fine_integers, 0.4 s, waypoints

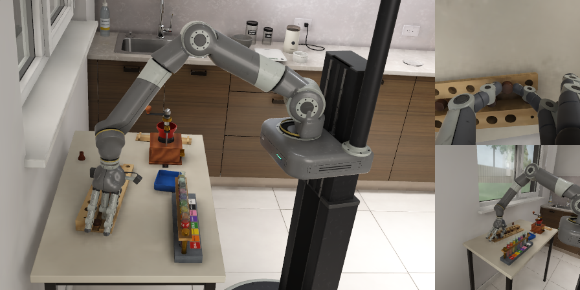R 657 -86 39, 0 0 -100, 49 87 0, 19, tips 0 -23 176, 30 112 168, 0 20 178, -30 113 167. Base. Camera 887 1380 1059, -33 -83 -45, -94 33 9
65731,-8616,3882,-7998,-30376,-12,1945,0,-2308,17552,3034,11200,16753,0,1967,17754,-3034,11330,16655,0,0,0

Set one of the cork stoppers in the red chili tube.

64740,-7535,8119,-8793,-30195,-63,445,0,-1736,17367,3034,10815,16980,0,1171,17508,-3034,10429,17219,14,-1,1
